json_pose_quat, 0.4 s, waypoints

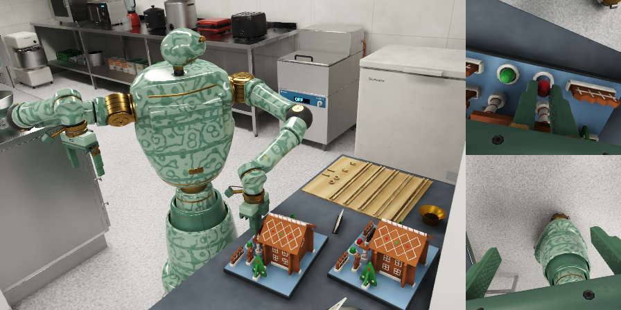R 361 -361 322, 0 0 -100, -76 -65 0, 110. L 535 116 59, 0 0 -100, -63 78 0, 16. Base. Camera 1494 -182 871, -86 22 -47, 29 95 -9
{"right": {"position": [0.361, -0.361, 0.322], "rotation": [0.000, 0.908, -0.418, 0.001], "gripper": 0.110}, "left": {"position": [0.535, 0.116, 0.059], "rotation": [0.001, -0.332, 0.943, 0.001], "gripper": 0.016}, "base": [0.000, 0.000, 0.000]}

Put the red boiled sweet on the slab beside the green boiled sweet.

{"left": {"position": [0.536, 0.117, 0.052], "gripper": 0.013}}
